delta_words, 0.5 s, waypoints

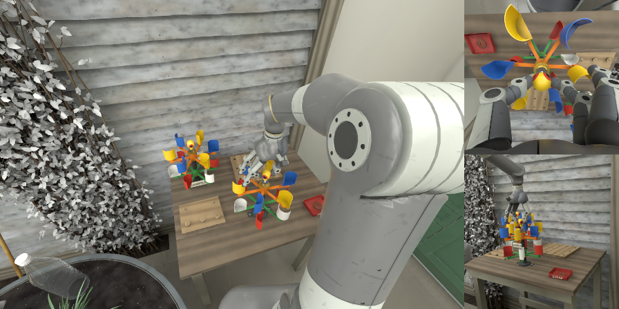R 133 557 503, 0 100 0, -97 0 -22, 30, tips 0 -28 175, 30 95 176, 0 25 177, -30 94 176. Base. Camera 841, 0 68 74, 100 0 0

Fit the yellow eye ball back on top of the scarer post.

R down 5 ccw 1 close 15t500524491i500500500m500466486r500500500
